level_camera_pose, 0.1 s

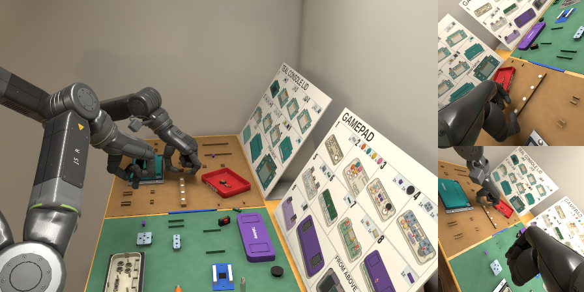R -180 408 725, 0 100 0, 83 0 56, 0, tips 21 44 80, 17 47 124, 6 43 74, -10 40 66, -22 38 60. L -105 512 962, 0 100 0, -96 0 27, 10, tips 18 -29 106, 18 -64 108, 6 -43 74, -10 -40 66, -21 -39 60. Base. Camera 538, 0 41 91, 100 1 0
R455602431500600500583500556000t500500500i500500500m500500500r500500500l500500500 L474628491500600500404500527010t500500500i500500500m500500500r500500500l500500500 B500500500

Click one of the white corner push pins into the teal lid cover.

Rt501501500 L474628491500600500404500527005t500497500i500502499l499500499
